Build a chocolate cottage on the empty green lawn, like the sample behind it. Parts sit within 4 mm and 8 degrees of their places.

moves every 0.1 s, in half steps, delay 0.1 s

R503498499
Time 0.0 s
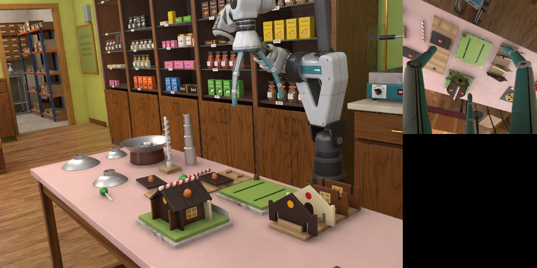C512 R534545567500600500545500411175t500404700i583548700m417548700e528486658

B501501505
B504503517
B507505533
B511508548
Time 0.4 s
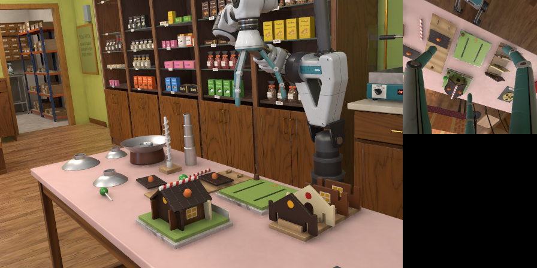C512 R537544563500600500548499412175t500404700i583548700m417548700e528486655

R506500495 B513510559
B515512567
B515512570
B515512569
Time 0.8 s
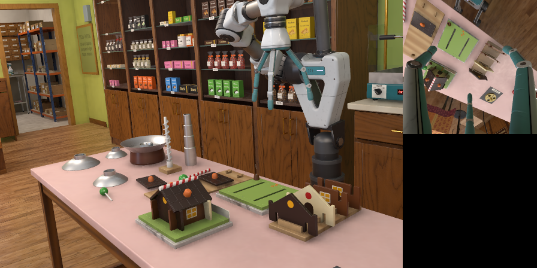C512 R555545542500600500563500422175t500404700i583548700m417548700e530487632

B513510563
B511508553
B509506539
B506504523
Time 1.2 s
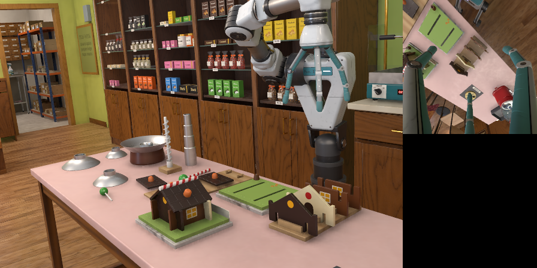C512 R577545525500600500576500435175t500404700i583548700m417548700e536486609

hold
hold
hold
hold
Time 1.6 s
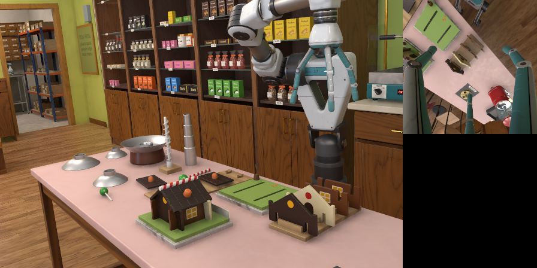C512 R580545523500600500577500437175t500404700i583548700m417548700e537486603

hold
hold
hold
R487492508t500504500i496498500m504498500
